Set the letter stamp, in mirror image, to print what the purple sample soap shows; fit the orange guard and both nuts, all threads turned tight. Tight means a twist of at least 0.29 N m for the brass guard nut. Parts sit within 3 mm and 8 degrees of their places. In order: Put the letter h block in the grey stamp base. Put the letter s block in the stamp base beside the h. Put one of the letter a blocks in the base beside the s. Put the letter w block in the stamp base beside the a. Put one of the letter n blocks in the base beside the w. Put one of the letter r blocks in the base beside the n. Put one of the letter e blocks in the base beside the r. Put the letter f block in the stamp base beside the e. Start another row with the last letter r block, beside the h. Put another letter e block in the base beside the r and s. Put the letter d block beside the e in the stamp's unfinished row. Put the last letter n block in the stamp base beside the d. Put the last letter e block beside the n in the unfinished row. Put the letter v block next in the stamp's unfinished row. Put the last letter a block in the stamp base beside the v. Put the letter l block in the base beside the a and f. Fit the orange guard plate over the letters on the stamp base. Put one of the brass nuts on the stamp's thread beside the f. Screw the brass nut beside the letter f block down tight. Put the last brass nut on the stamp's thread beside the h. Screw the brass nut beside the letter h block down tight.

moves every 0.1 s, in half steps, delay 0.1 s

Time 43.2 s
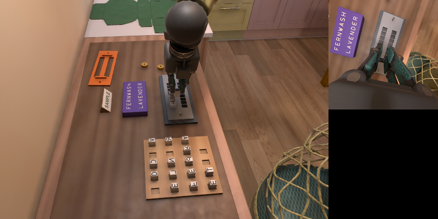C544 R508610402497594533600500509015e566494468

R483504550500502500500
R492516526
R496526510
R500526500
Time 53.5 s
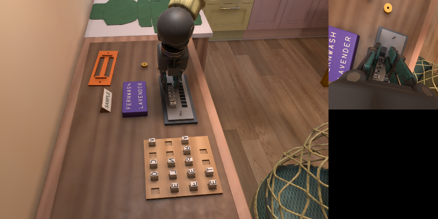C544 R505620413497594533600500508023e565498474

R500490500
R500480498
R502470498e508490504
R502468494500508500507e508490502
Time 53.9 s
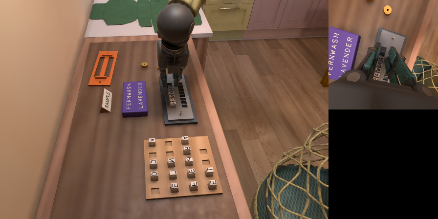C544 R505617413497594533600500508023e566497474

R504476484500520500500e500492488
R511488462500540500500e488496466
R517496438502568500500e477504444
R521500416502590500500e473508430
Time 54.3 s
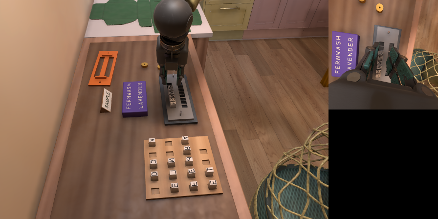C544 R506613407505594533599500486030e566495472

R523500402500604500500e475508428
R523500394498612500500e479508434
R524500390498614500500e485506444
R520500390500612500500e491500452
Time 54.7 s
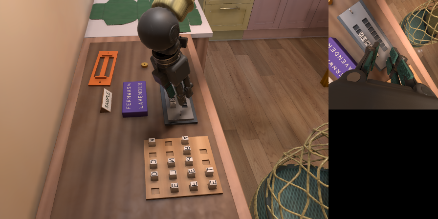C544 R512613383529594517551500414030e560497454

R517500390500612500500e497492456
R516500388498614500500e503484460
R514500388498614500500e511474458
R510500390498614500500e519464450
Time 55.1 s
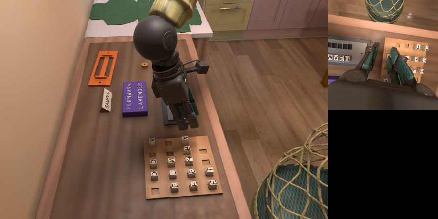C544 R515613362534594494481500402030e560495446

R508500392498614502500e527454438
R505500398498608502500e533448428
R503498408498600502500e537448419
R501506430498580502500
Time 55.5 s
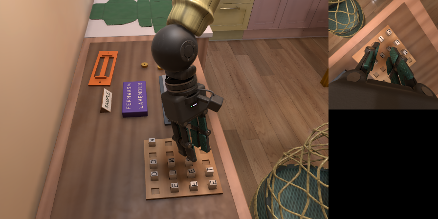C544 R516613340519594471416500446030e565486432

R501514456498552502500
R498516480498526500500
R498514494500510500500
R500508500
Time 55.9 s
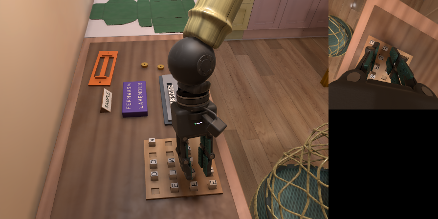C544 R516616331508594466402500478030e569481418

hold
R500500500
hold
hold
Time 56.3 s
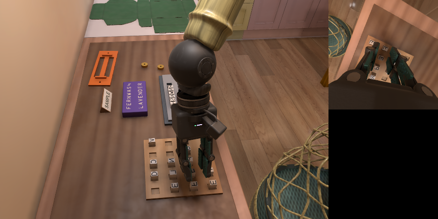C544 R516616331508594466402500478030e569481418

hold
R500502500
R500508500
R500518500498500502500
R500524500
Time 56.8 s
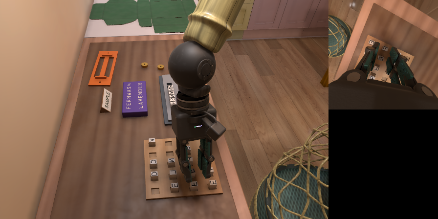C544 R516618331507594466402499478030e569482418

R500520500
R500514500
hold
R502500500500500500480
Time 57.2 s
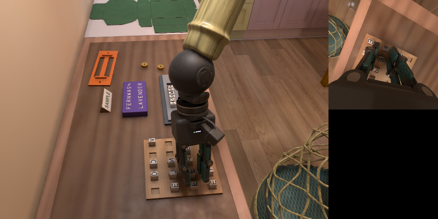C544 R516622331507594465402499478030e567484417

hold
R500500500
hold
hold
hold
